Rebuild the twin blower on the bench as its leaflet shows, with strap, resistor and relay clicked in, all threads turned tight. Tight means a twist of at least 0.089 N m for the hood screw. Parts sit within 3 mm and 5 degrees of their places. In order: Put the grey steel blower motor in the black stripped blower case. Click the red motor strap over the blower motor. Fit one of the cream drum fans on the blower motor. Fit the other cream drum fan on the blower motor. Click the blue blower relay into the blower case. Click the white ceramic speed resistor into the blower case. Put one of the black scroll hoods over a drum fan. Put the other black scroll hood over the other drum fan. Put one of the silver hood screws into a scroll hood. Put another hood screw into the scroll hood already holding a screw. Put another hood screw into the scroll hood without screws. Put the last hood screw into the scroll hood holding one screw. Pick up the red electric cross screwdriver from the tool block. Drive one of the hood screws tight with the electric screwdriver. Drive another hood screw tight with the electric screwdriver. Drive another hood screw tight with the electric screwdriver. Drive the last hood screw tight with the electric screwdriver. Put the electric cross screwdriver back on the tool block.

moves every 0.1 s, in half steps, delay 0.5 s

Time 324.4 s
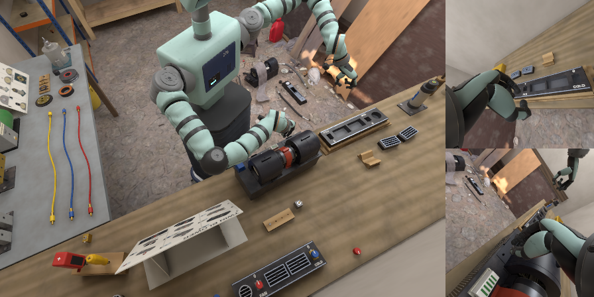C557 R559709396501600499583500556003t512531605i520547606m506546605e485652336 L627687443500600500415500552009t514476591i515445591m505463562e587618523

hold
hold
hold
hold
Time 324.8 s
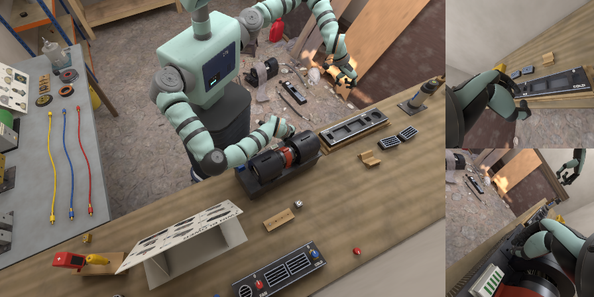C557 R560715395501600499583500556003t512531605i520547606m506546605e484656337 L627687443500600500414500552009t514476591i515445591m505463562e587618523

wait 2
R498498500502498500500
hold
R498498498502498500500
R496498498502496500500
R496498500502496500500
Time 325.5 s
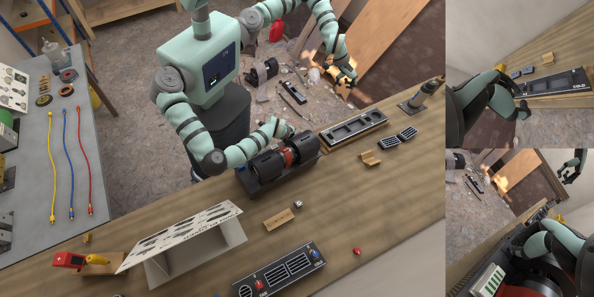C557 R560715395501600499583499556003t512531605i520547606m506546605e484657337 L627687443499600500414500552009t514476591i515445591m505463562e587618523

hold
R498498500502498500500
R498498500502496500500
R496498500502496502500
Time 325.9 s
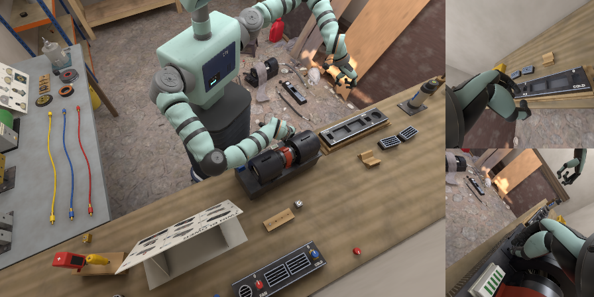C557 R560716395501600500582499557002t512531605i520547606m506546605e484656337 L627687443499600500415500552009t514476591i515445591m505463562e587618523

R496498500
R498500500502498500500
R498500500502496500500
R496498500502496500500
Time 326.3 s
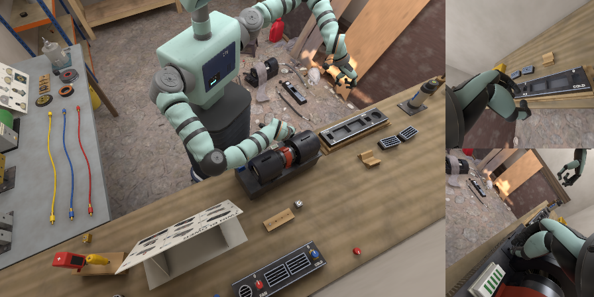C557 R560716395501600502581498559003t512531605i520547606m506546605e484656337 L627687443500600500415500552009t514476591i515445591m505463562e587618523

hold
R498500500502498500500
R498502500
hold
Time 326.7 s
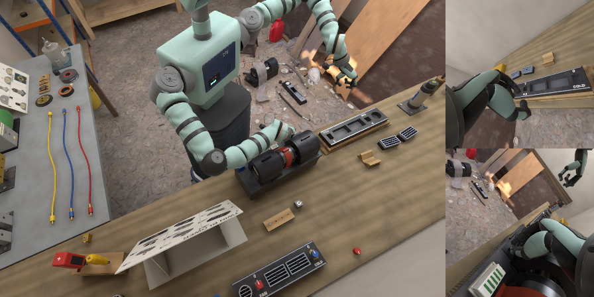C557 R560716395500600503580498561002t512531605i520547606m506546605e484656337 L627687443500600500414500552009t514476591i515445591m505463562e587618523

hold
hold
hold
hold
